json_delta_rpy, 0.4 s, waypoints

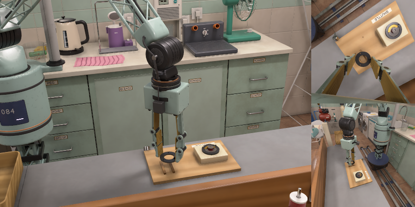R 694 600 77, 1 1 -100, 65 76 1, 60. Base. Camera 1634 392 707, -89 16 -43, 20 98 -4

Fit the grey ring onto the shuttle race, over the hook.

{"arm": {"position": {"x": -13.5, "y": 70.1, "z": 13.1}, "rotation": {"roll": -0.2, "pitch": 0.3, "yaw": -25.1}, "grip": 0.29}, "base": {"forward": 0.0, "left": 0.2, "turn_left": 0.0}}
